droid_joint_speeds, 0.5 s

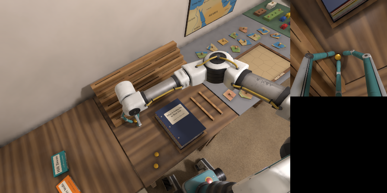R joints 86 -9 -100 79 83 -80 -39, 517 238 773, 0 0 -100, -63 78 0, 33, tips 0 -22 199, 20 12 199, -20 11 199. Torso joints 302. Base. Camera 125 276 1607, 52 -15 -84, -41 -91 -9

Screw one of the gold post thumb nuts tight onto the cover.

[0.00, 0.00, 0.00, 0.00, 0.00, 0.00, 0.00, 0.90, 0.000, 0.017, 0.000, -0.010, -0.007, 0.000, 0.013, -0.006, 0.000, 0.000, 0.000, 0.000, 0.000]
